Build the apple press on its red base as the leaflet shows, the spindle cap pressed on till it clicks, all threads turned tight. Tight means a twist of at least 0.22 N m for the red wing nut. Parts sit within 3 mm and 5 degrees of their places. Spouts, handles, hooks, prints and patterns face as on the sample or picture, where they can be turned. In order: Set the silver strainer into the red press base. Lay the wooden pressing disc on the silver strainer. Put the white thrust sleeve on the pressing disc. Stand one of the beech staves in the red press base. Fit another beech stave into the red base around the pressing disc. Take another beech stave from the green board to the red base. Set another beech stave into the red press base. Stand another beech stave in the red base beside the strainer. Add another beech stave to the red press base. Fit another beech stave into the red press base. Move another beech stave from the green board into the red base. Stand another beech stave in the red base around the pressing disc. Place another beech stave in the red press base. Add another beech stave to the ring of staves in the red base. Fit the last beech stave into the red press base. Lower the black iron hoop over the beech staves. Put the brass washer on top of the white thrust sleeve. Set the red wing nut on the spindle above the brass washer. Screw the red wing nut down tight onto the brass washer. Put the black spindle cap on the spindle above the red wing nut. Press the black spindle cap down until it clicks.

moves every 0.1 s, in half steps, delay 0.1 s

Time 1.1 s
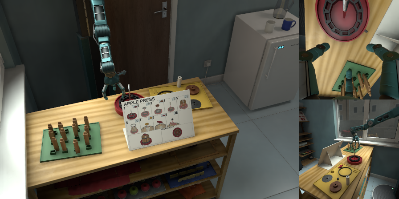C541 R452794600508599490503490401096t500439653i547527653m453527653e435716650

R513466462493540492500t500508500i490494500m510494500
R516466463493538492500t500508500i490494500m510494500
R523462463491538491500t500508500i489494500m511494500
R527462464491540491500t500510500i489494500m511494500
R532458464493540492500t500512500i490494500m510494500
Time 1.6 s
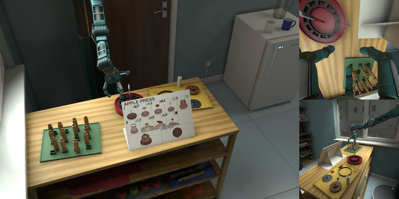C541 R458783589510597479464484408060t500455653i530517653m470517653e434715650

R536452464494538490500t500512500i495497500m505497500
R540448464494538490500t500513499i496498499m504498499
R543442464493538487500t500504499i495497498m505497498
R546436463493538487500t500510497i485491494m515491494
R546428463494538486500t500504500i500500501m500500501
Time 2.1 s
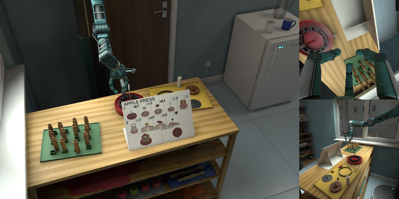C541 R467770581510595471437484424036t500468652i520512651m480512651e436712649

R544416462495536484500t500507498i495497498m505497498
R542406461494534481500t500500502i507504503m493504503
R538400461494532481500t500499501
R529396461496530482500
R520392461496526482500
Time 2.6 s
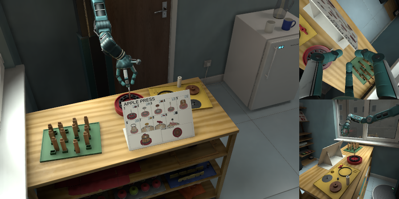C541 R478746571515592464415493447039t500471652i524514653m476514653e439703646

R509390460496522482500
R503394459495522484500
R500398455494524486500
R500420460495524488500
R502448470495520493500
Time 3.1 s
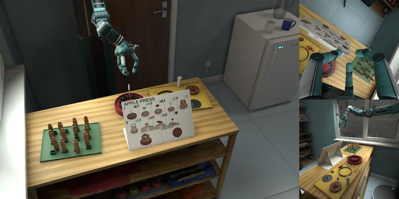C541 R479720560519588456406503466040t500471652i524514653m476514653e438686642

R504476484495512497500
hold
hold
R500500500500500500500
R498500499
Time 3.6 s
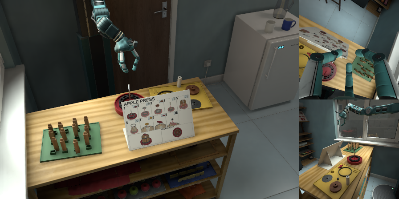C541 R480717558517587454404504471040t500471652i524514653m476514653e439685642

hold
hold
R497502501
R481506506500502500500
R459514510502506501500
